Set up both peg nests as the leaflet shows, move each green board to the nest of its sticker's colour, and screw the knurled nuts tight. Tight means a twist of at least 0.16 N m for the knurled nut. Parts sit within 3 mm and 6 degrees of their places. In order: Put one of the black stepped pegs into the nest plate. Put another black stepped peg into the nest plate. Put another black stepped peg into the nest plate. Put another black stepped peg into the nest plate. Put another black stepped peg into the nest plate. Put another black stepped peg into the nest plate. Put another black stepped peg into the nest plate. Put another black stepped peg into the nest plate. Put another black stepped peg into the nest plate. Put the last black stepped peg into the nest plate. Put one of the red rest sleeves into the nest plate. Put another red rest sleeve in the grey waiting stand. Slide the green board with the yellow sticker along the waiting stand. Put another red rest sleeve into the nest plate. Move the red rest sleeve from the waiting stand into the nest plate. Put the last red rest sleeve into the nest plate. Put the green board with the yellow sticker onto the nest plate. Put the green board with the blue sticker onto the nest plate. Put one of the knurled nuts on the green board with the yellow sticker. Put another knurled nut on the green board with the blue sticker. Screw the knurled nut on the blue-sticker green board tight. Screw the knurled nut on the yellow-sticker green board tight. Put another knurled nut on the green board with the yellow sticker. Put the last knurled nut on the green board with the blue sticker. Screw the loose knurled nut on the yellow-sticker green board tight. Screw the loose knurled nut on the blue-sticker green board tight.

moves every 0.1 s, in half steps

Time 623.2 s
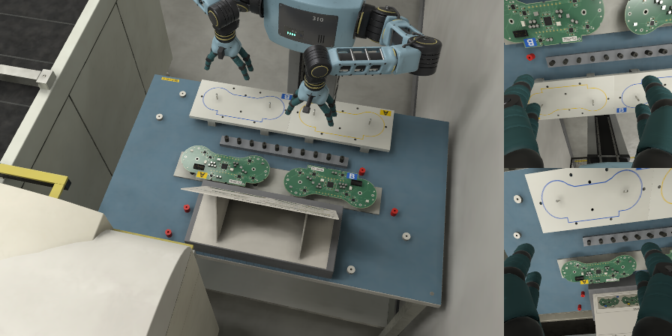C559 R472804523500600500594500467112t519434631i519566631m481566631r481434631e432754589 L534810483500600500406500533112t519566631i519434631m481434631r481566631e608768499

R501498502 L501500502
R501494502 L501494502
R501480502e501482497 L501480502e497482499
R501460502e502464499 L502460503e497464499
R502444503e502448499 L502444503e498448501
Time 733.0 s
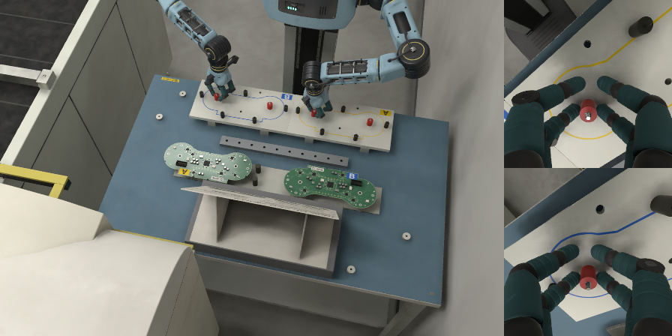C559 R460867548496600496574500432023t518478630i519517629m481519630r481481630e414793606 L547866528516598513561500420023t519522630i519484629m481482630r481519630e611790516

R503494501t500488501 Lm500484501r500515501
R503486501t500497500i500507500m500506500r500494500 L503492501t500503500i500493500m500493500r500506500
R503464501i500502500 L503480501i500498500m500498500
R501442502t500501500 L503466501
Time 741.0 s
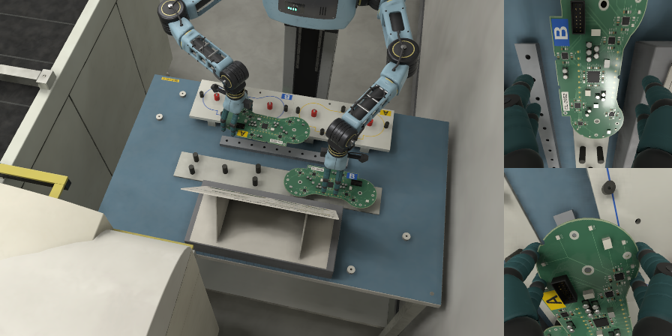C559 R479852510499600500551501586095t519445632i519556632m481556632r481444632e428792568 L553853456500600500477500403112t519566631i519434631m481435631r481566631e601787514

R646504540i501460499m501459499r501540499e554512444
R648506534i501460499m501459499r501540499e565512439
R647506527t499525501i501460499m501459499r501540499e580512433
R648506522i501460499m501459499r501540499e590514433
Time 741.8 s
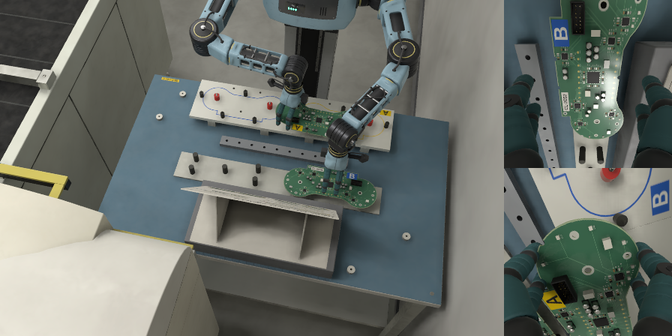C559 R525855516499600501551500586095t519445632i519556632m481556632r481444632e454796548 L553853455500600500478500403112t519566631i519434631m481435631r481566631e602787514

R628506514i502460500m502459500r502540500
R606504512i502460499m502459499r502540499 L499498503
R569500508i502460499m502459499r502540499
Ri502460499m502459499r502540499
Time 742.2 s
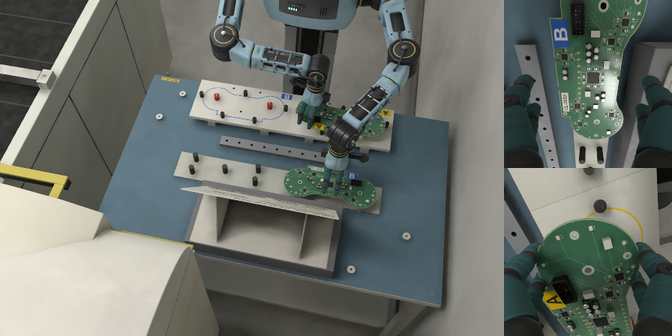C559 R541856517499600501550500586095t519445632i519556632m481556632r481445632e469798544 L553853455500600500477500403112t519566631i519434631m481435631r481566631e601787514

R512498504i502460499m502459499r502540499
Ri502460499m502459499r502540499
Ri502460499m502459499r502540499
Ri502460499m502459499r502540499
Ri502460499m502459499r502540499
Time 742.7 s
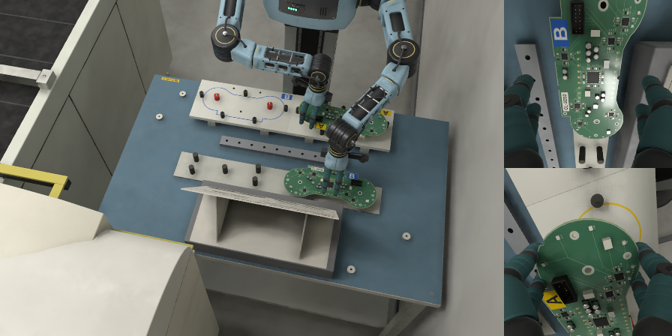C559 R542856518499600500550500586095t519445632i519556632m481556632r481445632e470798544 L553853455500600500477500403112t519566631i519434631m481435631r481566631e601787514

R499498503499500498500i502460499m502459499r502540499
R501504512498498497500i502460499m502459499r502540499 L499508503
R502512528497498492500t498525501i502460499m502459499r502540499 L498524504
R504522541496498491500i502460499m502459499r502540499 L498542504
R506528544496500491500i502460499m502459499r502540499 L499556506
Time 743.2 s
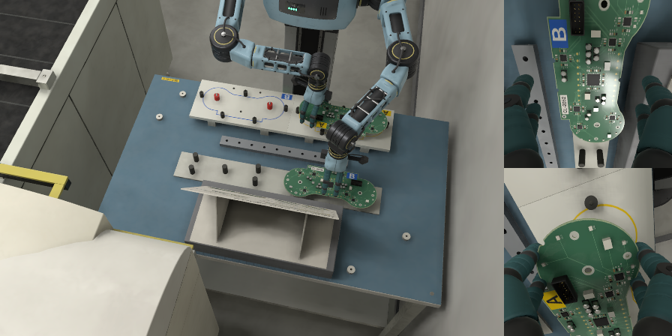C559 R542858520502600499550500587095t518445632i519556632m481556632r481445632e469799544 L553856455500600500478500403112t519566631i519434631m481435631r481566631e601789514

R504530538t499525502i503460500m503459499r503540499 L499560506
R503532525i503460500m503459499r503540499 L499558506
R502528513i503460499m503459499r503540499 L498552504
R500524507499498498500i503460499m503459499r503540499 L498548504
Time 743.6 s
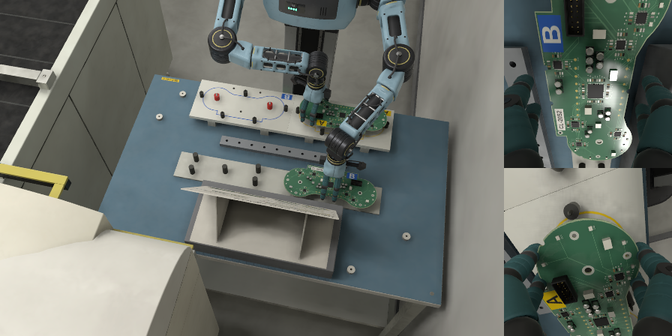C559 R543862525504600498550500587095t518445632i519556632m481556632r481445632e467802545 L553865456500600501478501403112t519566631i519434631m481435631r481566631e599794515

R499522503i503460499m503459499r503540499 L499536503
R499520503i503460499m503459499r503540499 L501522504
R499516503499500498500i503460499m503459499r503540499
Ri503460499m503459499r503540499
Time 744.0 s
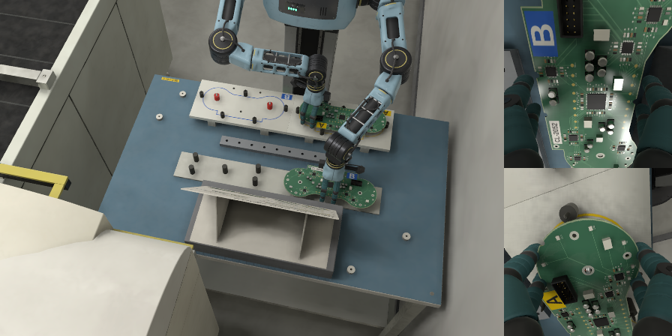C559 R543866525504600498549500587095t518445632i519556632m481556632r481444632e468804546 L553870456500600500477500403112t519566631i519434631m481435631r481566631e598796515

Ri503460499m503459499r503540499 L499500503
Ri503460499m503459499r503540499
Ri503460500m503459499r503540499
Ri503460499m503459499r503540499
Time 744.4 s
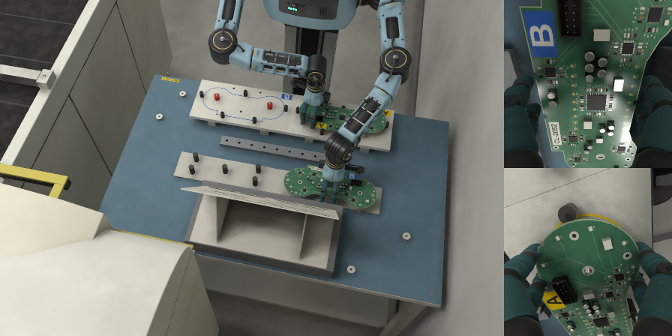C559 R543867525505600497549500587095t518445632i519556632m481556632r481444632e467804546 L553871456500600500477500403112t519566631i519434631m481435631r481566631e598796515

Ri503460499m503459499r503540499
Ri503460499m503459499r503540499
Ri503460500m503459500r503539500
Ri503460500m503459500r503539500 L498496504
Ri503460499m503459499r503539499
Ri503460499m503459499r503540499
Ri503460499m503459499r503540499
Ri503460500m503459500r503539500
Ri503460500m503459500r503539500
Ri503460499m503459499r503539499
R498502501500500500500t499519502i502470501m502469501r502530501 Lt500494500i500506500m500505500r500494500
Rt500506501i501490502m501490502r501510502 L499500503t500490500i500511500r500489500
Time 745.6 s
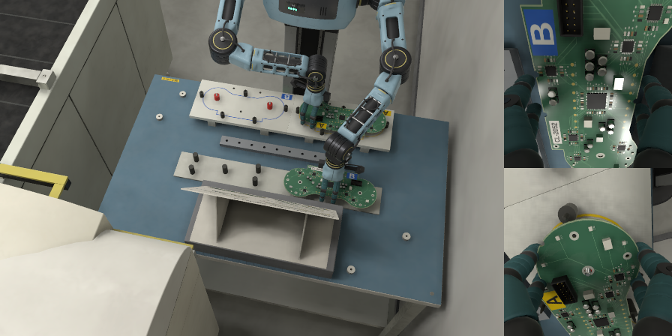C559 R543867525504600498549500587095t518445632i519556632m481557632r481444632e467804546 L553870456500600500477500403110t519562631i519437631m481437631r481563631e598796515

R498500501t500499500i500501500m500501500r500499500 Lt500496500i500505500m500505500r500495500
Rt500497500i500503500m500503500r500497500 Li500504500m500505500r500496500
R499498503t500495501i500504501m500504501r500495501 Lt500503500i500499500m500505500r500501500
R499494503t500492500i500506500m500506500r500493500 Lt500489502i500516503m500515503r500484503
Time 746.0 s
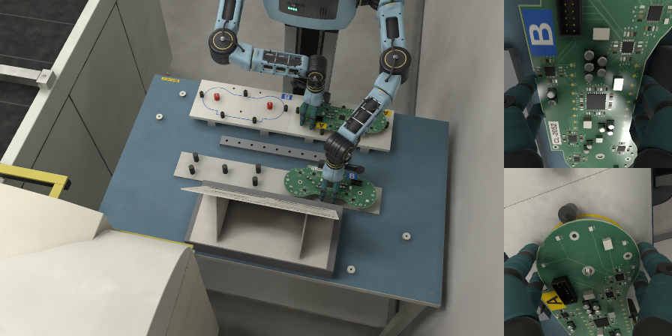C559 R543867525504600498549500587105t518439632i519561632m481561632r481439633e467804546 L553871456500600500478500403104t519561631i519441631m481442631r481560631e598796515

R499488503t500493499i500506499m500506499r500494499 Lt500477502i500532502m500530503r500468502
R498476501t500496499i500504499m500503499 Lt500469501i500545499m500543500r500454499
R498462501e497478495 Lt500472501i500544498m500544499
R497444502 Lt500474501i500542499m500541500r500458499
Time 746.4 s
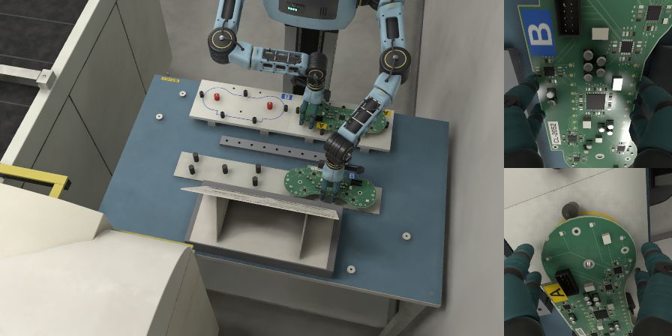C559 R543863525505600497549500587112t518434631i519566631m481565631r481434631e467803545 L553871456500600500478500403097t519556632i519443632m481443632r481556632e598796515

R493432505m500501500 L499496506t500477502i500539500m500538501r500462500
R480434506500504500500 L499486506t500478501i500537500m500535501r500464500
R462446509500508500500 L501470504t500480502i500535501m500533502r500466501
R430464512501514502500 L499444503i500534501m500532502r500467501
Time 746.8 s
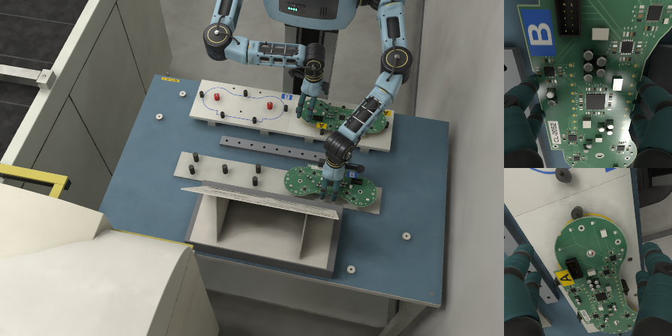C559 R540853525505600497551500586112t518434631i519566631m481566631r481434631e464798545 L553868456500600500478500403097t519556631i519443632m481443632r481556632e598796515

R404480515501518502500 L498422504500498500500t500481502i500532501m500531502r500469501e513462498
R380490520501524502500 L489408515500488500500t500482502i500531501m500530502r500470501e515452497
R365496520501526502500 L476410529500474500500m500529502
R358496523503528501500 L461430549500452500500t500483502i500530501r500471501
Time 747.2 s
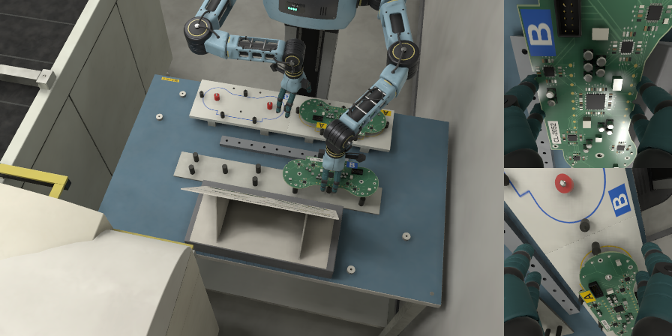C559 R522851528504600497562500579112t518434631i519566631m481566631r481434631e449797551 L551856458500600500485500401097t519556631i519443632m481443632r481556632e602789514

R356498524504528502500 L446454566500434500500i500530502
R355498522504528502500 L435474579500418500500
R355498522502528503500 L429486588500410500500i500529502m500527503r500473502e491488497
R355498522502530503500 L424492591503406501500e483490497
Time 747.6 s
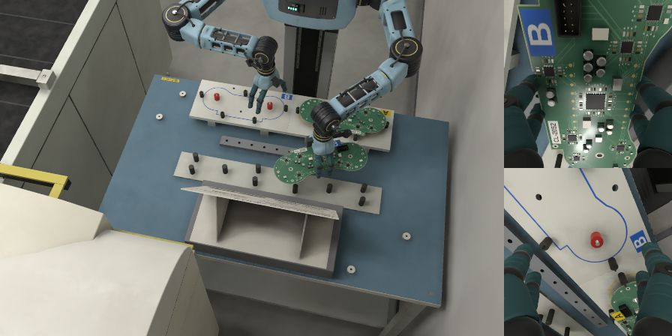C559 R500851531504600497573499569112t518434631i519566631m481566631r481434631e431796565 L541851469500600499528499404097t519556631i519442632m481442632r481556632e603786514

R355498522502530503500 L424496594503404501500e473492499
R355498522502530503500 L423498592503404501500m500529502e467496498
R355498522502528503500 L423498589501404502500i500530502m500530502r500472502e463494499
R356498524501528502500 L422498585501404502500
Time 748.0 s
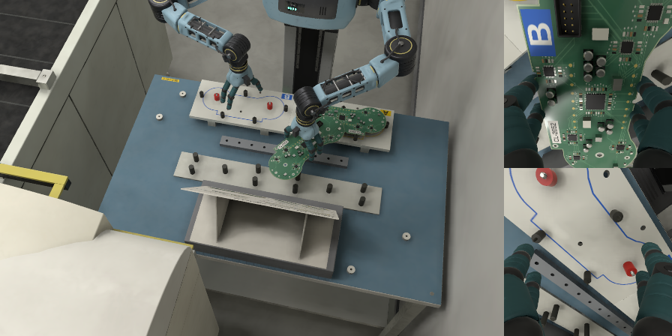C559 R477851534502600498583499556112t518434631i519566631m481566631r481434631e419793583 L529851483500600499572500430097t519556631i519443632m481442632r481556632e599784514

R356498524501528502500 L423500582501406502500
R356496524501530502500 L422502578501406502500
R357496521502530503500 L421502576500406500500
R357496521502530503500 L421502572500404500500e432500508
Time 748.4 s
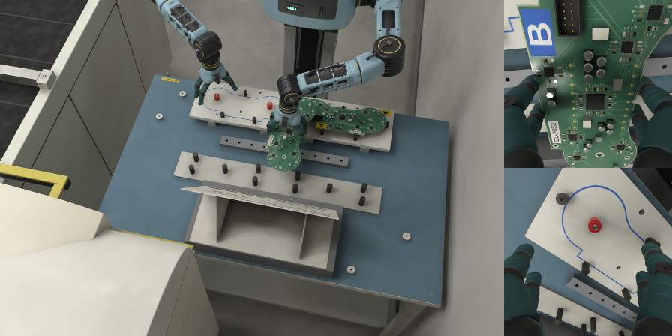C559 R454850537502600498590499543112t518434631i519566631m481566631r481434631e414790602 L516851495500600500597499475097t519556631i519443632m481442632r481556632e591784514

R358496520502528503500 L421504569501404502500e431502509
R357496521502528503500 L422504566501404502500e427500514
R358496523502528503500 L421506564501404502500
R358496523502528503500 L421506562500404500500
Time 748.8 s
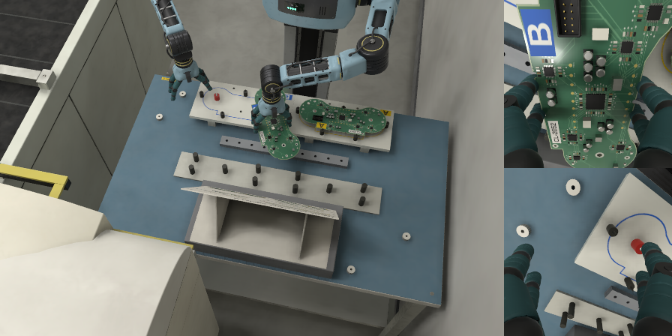C559 R432850541501600499596499529112t518434631i519566631m481566631r481434631e413787614 L503852505501600500596499527097t519556631i519443632m481442632r481556632e580784516

R362496522501528502500 L420508560498406501500
R373496520501526502500 L419508558498406501500
R390496517499522503500 L418508557499406503500
R426496512499516503500 L416508555499404503500e417512542
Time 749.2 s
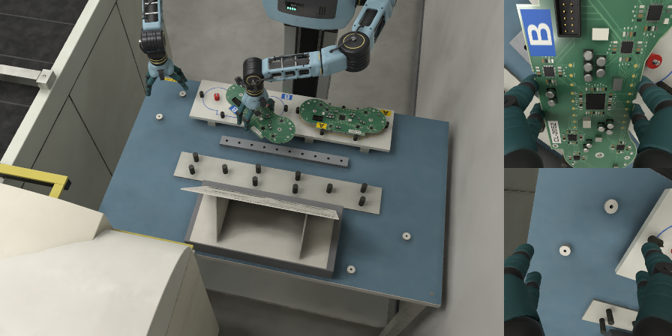C559 R412850544501600499599499515112t518434631i519566631m481566631r481434631e414786620 L490854514501600500571499571097t519556631i519443632m481442632r481556632e567786521

L418508554499406503500e416508548
R486498505 L425508549498412501500
L433506544498422501500
L456504531498446501500
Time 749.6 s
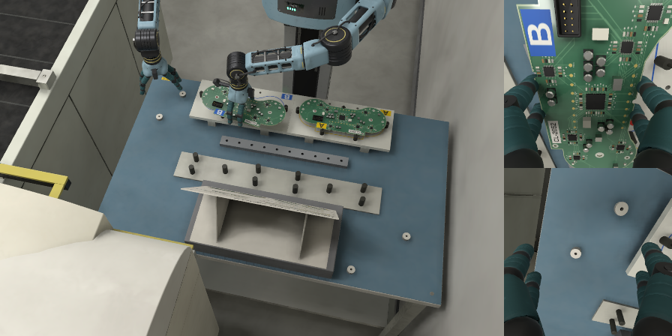C559 R408850544500600499599500513112t518434631i519566631m481566631r481434631e414786621 L478856522501600500531499595097t519556631i519443632m481442632r481556632e555788528

L476502519
L493500507499488503500
hold
hold
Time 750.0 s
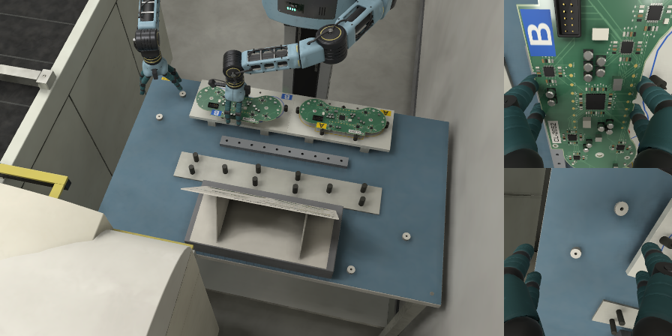C559 R409850544500600499599500513112t518434631i519566631m481566631r481434631e414786621 L476856523500600500523500597097t519556631i519443632m481442632r481556632e552789531

hold
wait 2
L506498501
L507498500
hold
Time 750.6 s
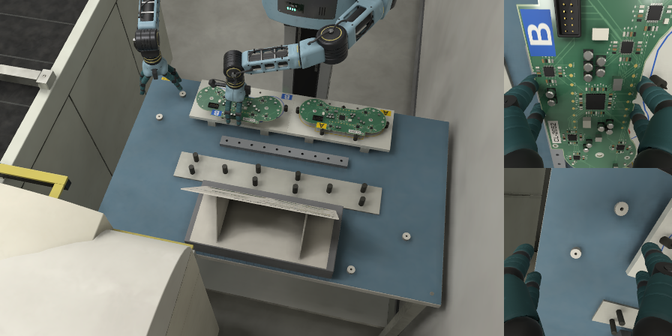C559 R409850544500600499599500513112t518434631i519566631m481566631r481434631e414786621 L476856523500600500523500597097t519556631i519443632m481442632r481556632e552788530

hold
hold
hold
L506504520
L512508538499500498500
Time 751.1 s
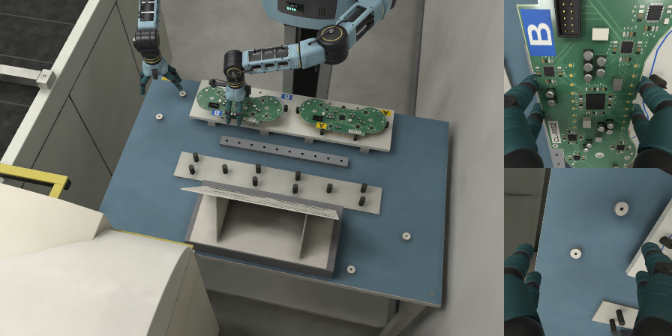C559 R409850544500600499599500513112t518434631i519566631m481566631r481434631e414786621 L477856524500600500523500597097t519556631i519443632m481442632r481556632e552788530

L515514557
L517516564
L515520557499498498500
L512524545
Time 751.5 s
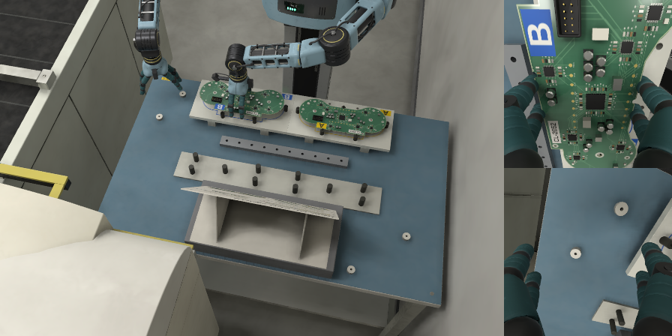C559 R409850544500600499599500513112t518434631i519566631m481566631r481434631e414786621 L479859533501600499522501597097t519556631i519443632m481442632r481556632e554789529

L508526529e490506507
L506526515
L505522507
L503520505
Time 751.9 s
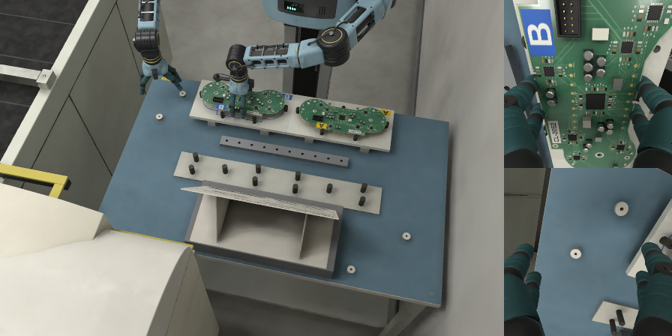C559 R409850544500600499599500513112t518434631i519566631m481566631r481434631e414785621 L479864535501600499522501598097t519556631i519443632m481442632r481556632e553790530

L504518502
L504518502t500482502i500531502m500529502
hold
hold
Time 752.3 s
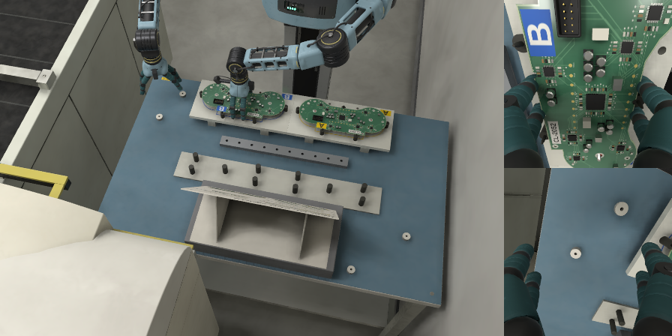C559 R409850544500600499599500513112t518434631i519566631m481566631r481434631e414785621 L479866535501600499522501598097t519556631i519443632m481442632r481556632e553792530

hold
L503502501t500486502i500523502m500521502r500479502
Lt500495501i500508501m500507501r500493501
L503500501t500501500i500499500m500499500r500501500
Lt500503500i500497500m500497500r500503500
Lt500505501i500496501m500496501r500505501
Lt500508500i500494500m500494500r500507500
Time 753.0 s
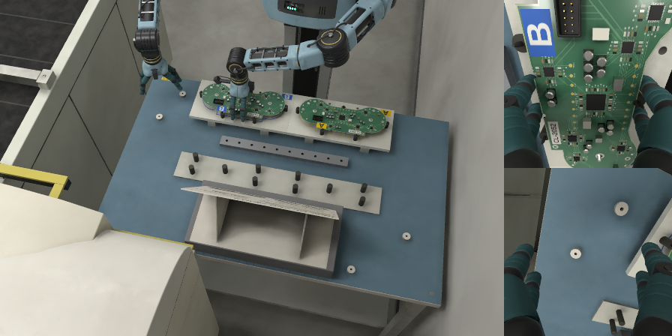C559 R409850544500600499599500513112t518434631i519566631m481566631r481434631e414785621 L479866535501600499522501598105t519560631i519439631m481438631r481560632e553792530

hold
hold
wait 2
L501496502
hold
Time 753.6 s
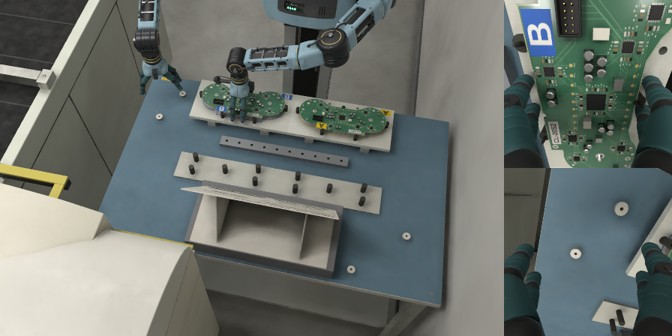C559 R409850544500600499599500513112t518434631i519566631m481566631r481434631e414785621 L479866535501600499522501598112t519567631i519434631m481434631r481566631e553792530

L501492502
L504484502
L504472502
L504456502
